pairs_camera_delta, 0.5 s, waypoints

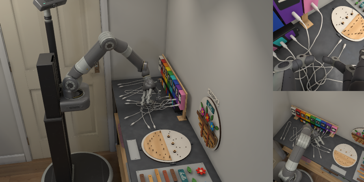R 141 80 2233, 34 94 1, -63 23 -74, 22, tips 0 -24 158, 30 125 157, 0 21 160, -30 123 159. Base. Camera 2144, -1 -86 -50

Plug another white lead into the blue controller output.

position x=-17 y=+49 z=-90 rotation rx=-0.4 ry=+29.6 rz=+12.7 grip=-1 thumb thumb_x=+0 thumb_y=+0 thumb_z=+0 index index_x=+0 index_y=+0 index_z=+0 middle middle_x=+0 middle_y=+0 middle_z=+0 ring ring_x=+0 ring_y=+2 ring_z=-2 | base forward=+0 left=+0 turn_left=+0.0
